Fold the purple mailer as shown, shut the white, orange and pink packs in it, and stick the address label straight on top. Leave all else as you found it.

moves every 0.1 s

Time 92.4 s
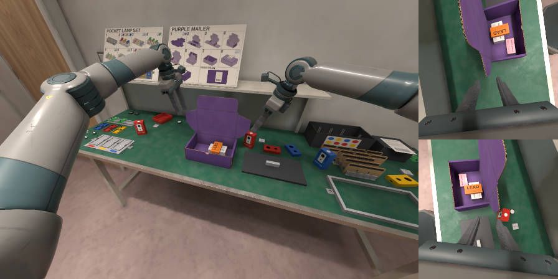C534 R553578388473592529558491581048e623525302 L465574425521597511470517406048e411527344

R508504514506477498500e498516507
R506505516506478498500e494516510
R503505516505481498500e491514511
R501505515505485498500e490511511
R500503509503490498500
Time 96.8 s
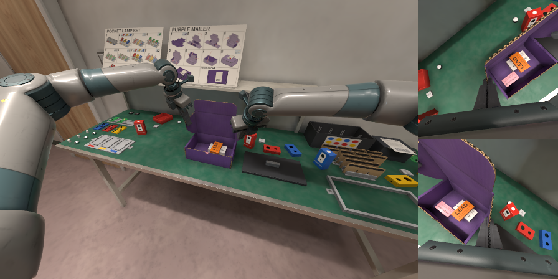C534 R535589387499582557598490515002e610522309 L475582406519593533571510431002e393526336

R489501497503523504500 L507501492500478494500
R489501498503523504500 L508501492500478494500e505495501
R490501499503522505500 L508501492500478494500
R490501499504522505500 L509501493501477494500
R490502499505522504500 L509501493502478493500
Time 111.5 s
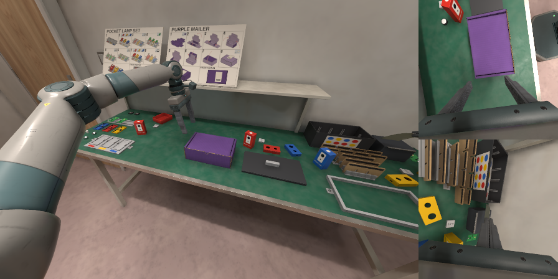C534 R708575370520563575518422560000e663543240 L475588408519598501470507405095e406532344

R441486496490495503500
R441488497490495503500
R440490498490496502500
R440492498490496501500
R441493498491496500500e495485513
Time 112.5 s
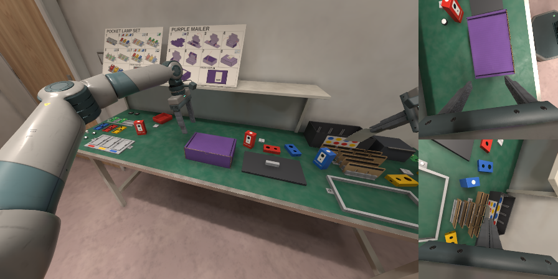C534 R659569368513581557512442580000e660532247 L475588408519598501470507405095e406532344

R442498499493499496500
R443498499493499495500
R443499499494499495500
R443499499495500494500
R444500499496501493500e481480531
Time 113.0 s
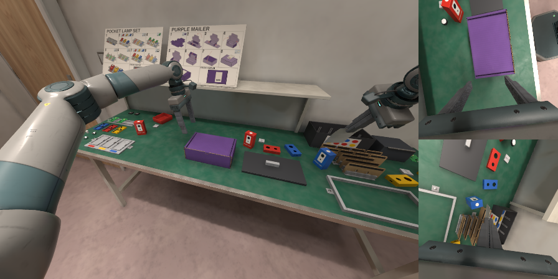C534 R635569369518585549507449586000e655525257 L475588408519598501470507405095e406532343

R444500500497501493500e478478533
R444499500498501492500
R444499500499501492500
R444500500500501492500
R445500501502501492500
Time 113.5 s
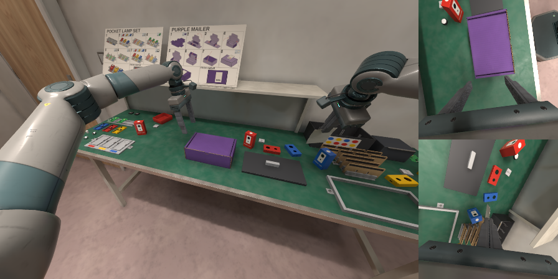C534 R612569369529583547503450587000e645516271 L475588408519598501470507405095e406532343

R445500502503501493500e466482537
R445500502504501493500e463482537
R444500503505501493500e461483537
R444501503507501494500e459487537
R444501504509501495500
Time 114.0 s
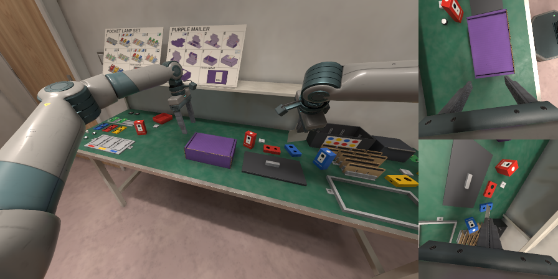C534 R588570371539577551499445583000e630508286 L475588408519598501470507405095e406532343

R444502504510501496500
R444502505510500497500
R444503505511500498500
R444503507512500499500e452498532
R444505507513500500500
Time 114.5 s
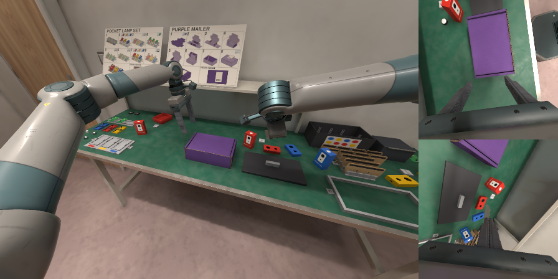C534 R565571373543566562497433574000e612506300 L475588408519598501470507405095e406532343

R444506508513499501500
R444507508513498502500
R444507509513498504500
R444509510513498505500e453514525
R444510510513498506500e453516523
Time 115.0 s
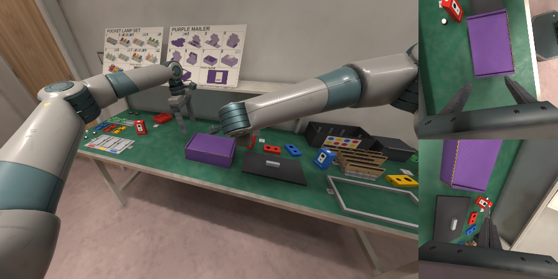C534 R540575378540554574498420560000e592509312 L475588408519598501470507405095e406532343

R445511511513498507500e454518521
R445512511513498508500
R446513512512497509500
R447514512511497509500
R453513511510497509500
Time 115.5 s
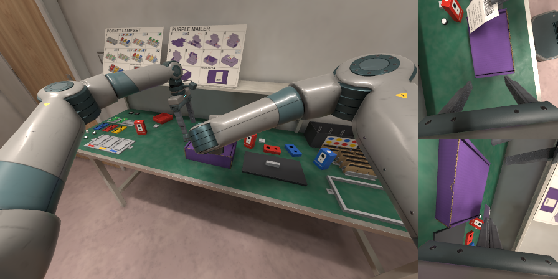C534 R517580383533544584506411544000e573517320 L475588408519598501470507405095e407532343

R460511509508498508500
R475507505506498505500e481513506
hold
hold
hold
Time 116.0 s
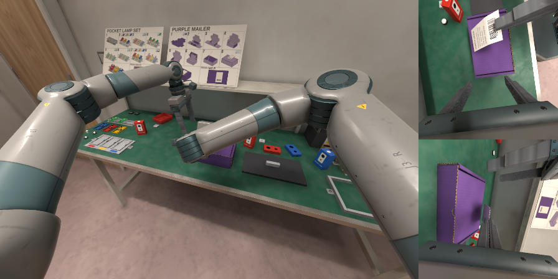C534 R506584386528539588512408537000e565523323 L475588408519598501470507405095e407532343

R501499499
hold
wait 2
R503499499
hold
hold
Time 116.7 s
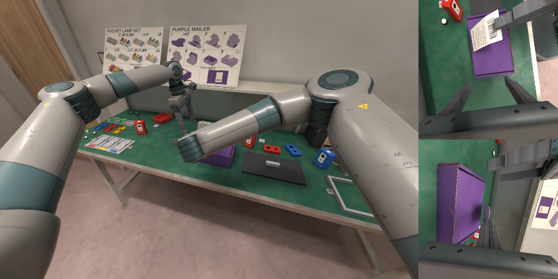C534 R507584386528539588511408537000e566523323 L475588408519598501470507405095e407532343

hold
hold
R500509497500501500500 L501499499500500500467
R500518494 L504499498500500501460
R499522492500501500500 L523501495501500504460
R498519490 L545502492501500508460e543491510
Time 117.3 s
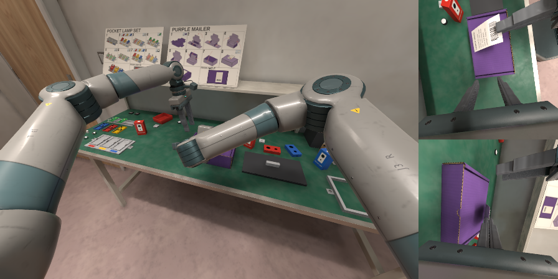C534 R507589385529539588512408537000e565526324 L477588407518598501470506405054e408532344

R498517489 L564503488501500510460e561489513
R499519489 L570503487501500510488e569490512
R499520491 L570504487502499509500e571495510
R498519494 L566507488502500508500e570499507
R498516495 L550522488501500506500e553509506
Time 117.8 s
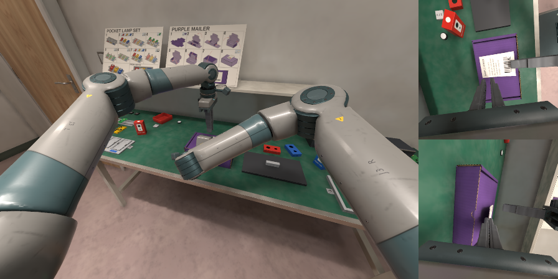C534 R505597382529539588512408537000e561531325 L504590403504600503470504405013e435527348

R500512497 L532537488501500504500e530517505
L512536492
R500500499 L499524497
R500497499 L495513500500500499500
R500496499500500500510 L497510499
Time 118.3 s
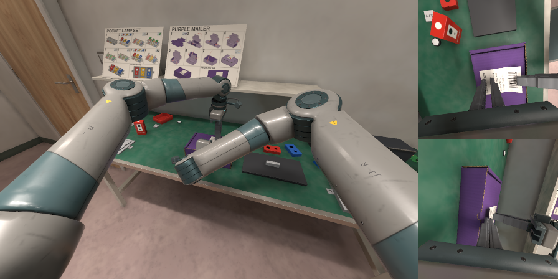C534 R505600381529539587512408537000e561534326 L511602400501600503470503405013e441532349

R501495499500500500508
R500494497500500500504 L500505499
R498494490
R495496480e492496499 L500503499
R491494470 L500496500
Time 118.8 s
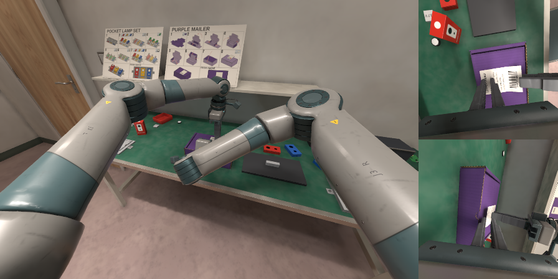C534 R504598379529539588512408537014e560533326 L511602400501600503470503405013e440533350

R494491468499500500509e487484496 L499489496
R516489471492502502500e509466491 L493489477
R542487473484504504524e540459487 L488493459
R561484475479505507500e574462483 L490502465
R566482475477503509523e592472478 L498509486
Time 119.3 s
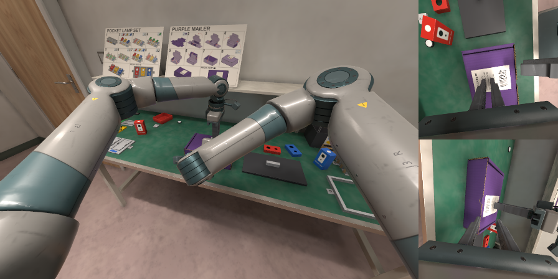C534 R514594367530551581516414549047e568520322 L508600391501600504470504405013e433530349

R565478477478500510500e599478470 L503514501
R564474481480498509509e599481462 L503511504
R563470483482496507500e594484455 L501497501
R558471487483496505500e581488454 L499488496
R537481493490497502500 L493487477
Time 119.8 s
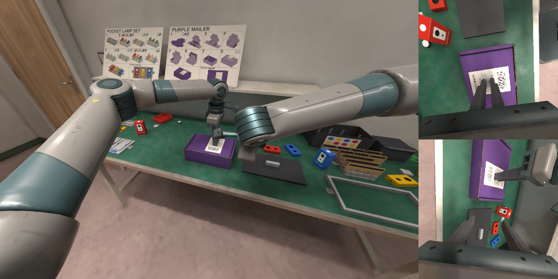C534 R540583359520575563523434572080e607511306 L508602392501600503470503405013e433531349

R512493497497499501500 L487492459e473489494
R496500499502500499500 L488503466
R493501500502501499500 L493510487
R497501501 L500513502
L502509504
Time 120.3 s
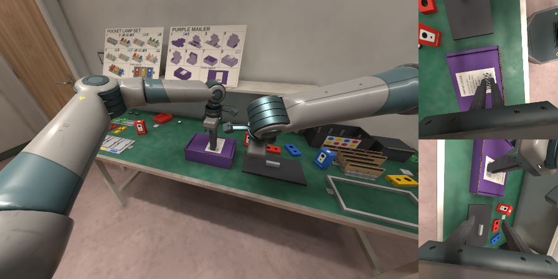C534 R543582359519577561523436573080e611511304 L505603383501600503470503405013e427530348

L499484502
L492462502501500498507
L475450507502500495500
L456456511503499492516e451486485
L441470515503499491500
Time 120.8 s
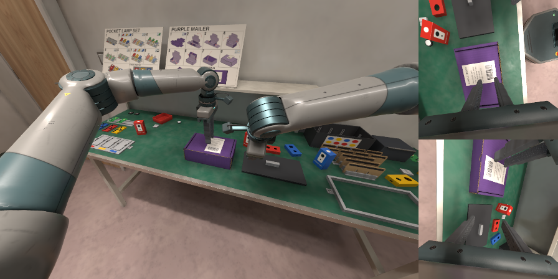C534 R542582359519577561523436573080e610511304 L498590385505600505470506405036e418525345

L435479518503499491517
L433483518503500492500
L434484519504500492516e442510477
L434483518504500492500e446509475
L439483516503499492510e454508476
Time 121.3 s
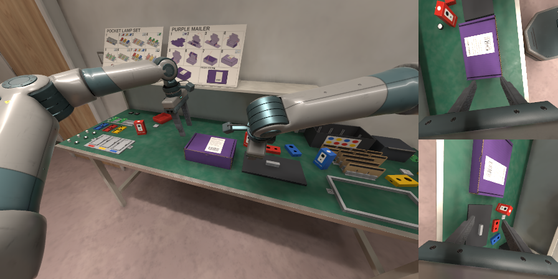C534 R543582359519577561523436573080e611511304 L471582394518598510472515405069e391528335

L463489509
L490496502500500499500
L507501498
L508501497500500502500
hold
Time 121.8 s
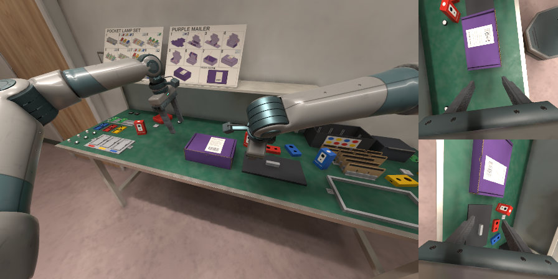C534 R543582359519577561523436573080e611511304 L463580396522597511473517405080e386529332

hold
hold
hold
hold
L502499499
L503498499
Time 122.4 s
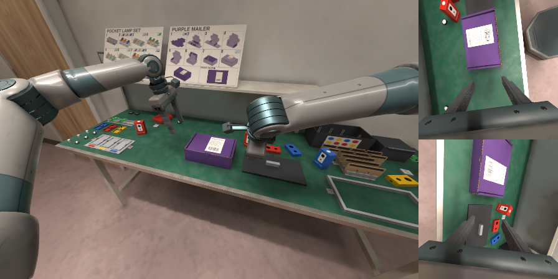C534 R543582359519577561523436573080e611511304 L463580396522597511473517405080e386528332

hold
hold
hold
L501499499
hold
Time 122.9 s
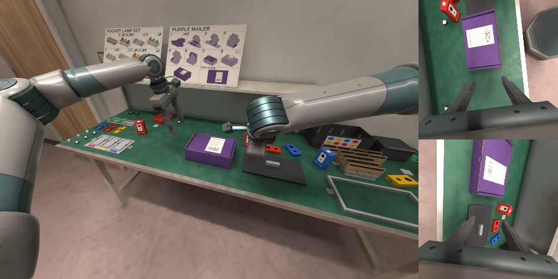C534 R543582359519577561523436573080e611511304 L464580396522597511473517405080e386528333

hold
hold
hold
hold
hold
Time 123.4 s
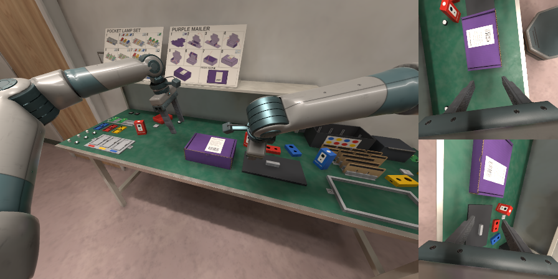C534 R543582359519577561523436573080e611511304 L464580396522597511473517405080e386528333

done
